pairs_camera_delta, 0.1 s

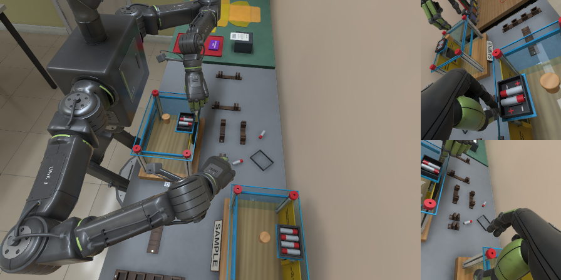R 4 111 622, 2 48 88, 50 -76 41, 64, tips 15 7 124, 23 86 125, 7 86 125, -10 40 66, -21 39 60. L -66 -118 842, -4 55 83, -20 -82 53, 0, tips 14 -42 124, 17 -53 125, 7 -43 68, -10 -41 60, -22 -41 55. Base. Camera 892, 3 -55 -83

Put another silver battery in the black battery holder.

R: position x=+0 y=+1 z=+0 rotation rx=+0.0 ry=+0.0 rz=+0.1 thumb thumb_x=+0 thumb_y=+0 thumb_z=+0 index index_x=+0 index_y=+0 index_z=+0 middle middle_x=+0 middle_y=+0 middle_z=+0 ring ring_x=+0 ring_y=+0 ring_z=+0 little little_x=+0 little_y=+0 little_z=+0 | L: position x=+19 y=+6 z=+12 rotation rx=+0.1 ry=-1.7 rz=-2.5 thumb thumb_x=+0 thumb_y=+5 thumb_z=-1 index index_x=-1 index_y=-4 index_z=+0 middle middle_x=+0 middle_y=+0 middle_z=+3 ring ring_x=+0 ring_y=+0 ring_z=+2 little little_x=+1 little_y=+1 little_z=+2 | base forward=+0 left=+0 turn_left=+0.2
